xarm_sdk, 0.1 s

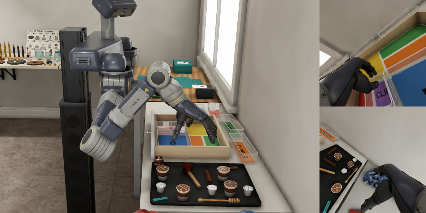R 350 -487 1069, 0 0 -100, 100 0 0, 96, tips 15 -12 123, 21 106 124, 4 106 125, -13 107 122, -28 104 102. L 399 200 833, 11 3 -99, -99 -10 -11, 16, tips 15 -31 125, 23 -62 125, 6 -62 125, -10 -40 66, -21 -39 59. Base. Camera 211 -1525 1531, 3 94 -33, 100 -2 2
right.set_servo_cartesian([350.5, -487.2, 1069.0, -179.9, -0.1, 90.0])
right.set_gripper_position(850)
right.move_thumb(14.9, -12.0, 123.1)
right.move_index(21.1, 105.6, 124.2)
right.move_middle(3.9, 106.3, 125.3)
right.move_ring(-12.6, 106.7, 121.6)
right.move_little(-28.2, 104.4, 102.2)
left.set_servo_cartesian([399.2, 199.7, 833.4, -173.8, 1.0, -84.4])
left.set_gripper_position(140)
left.move_thumb(15.2, -31.3, 124.7)
left.move_index(23.5, -62.0, 125.3)
left.move_middle(6.1, -62.2, 125.2)
left.move_ring(-10.2, -40.2, 65.7)
left.move_little(-21.3, -39.4, 59.2)
base.move(0.0, 0.0, 0.0)

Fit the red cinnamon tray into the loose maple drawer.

right.set_servo_cartesian([350.6, -487.5, 1069.0, -179.9, -0.1, 90.0])
left.set_servo_cartesian([399.0, 199.3, 833.6, -173.8, 0.9, -84.4])
left.set_gripper_position(141)
left.move_thumb(15.2, -30.8, 124.3)
left.move_index(24.1, -62.8, 125.5)
left.move_middle(6.0, -62.3, 125.2)
left.move_ring(-10.3, -40.6, 65.5)
left.move_little(-20.9, -39.5, 59.3)
base.move(-0.2, 0.1, 0.0)
